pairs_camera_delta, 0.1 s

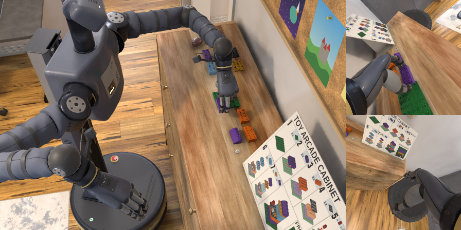R -132 231 1003, 4 64 77, 98 14 -17, 96, tips 15 -12 123, 21 106 124, 4 106 125, -13 107 122, -28 104 102. L 194 -48 1501, 5 64 77, -13 -76 64, 59, tips 15 -10 124, 24 -84 125, 6 -84 125, -9 -40 59, -21 -40 53. Base. Camera 1187, -4 -64 -77

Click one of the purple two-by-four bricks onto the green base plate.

R: position x=+0 y=+0 z=+0 rotation rx=-0.1 ry=+0.0 rz=+0.0 | L: position x=+25 y=-36 z=+28 rotation rx=-0.2 ry=-1.0 rz=-0.4 grip=-15 thumb thumb_x=+1 thumb_y=-18 thumb_z=-2 index index_x=-1 index_y=+9 index_z=+0 middle middle_x=+0 middle_y=+9 middle_z=-1 ring ring_x=-1 ring_y=-1 ring_z=-2 little little_x=+0 little_y=+0 little_z=-1 | base forward=+0 left=+0 turn_left=+0.0
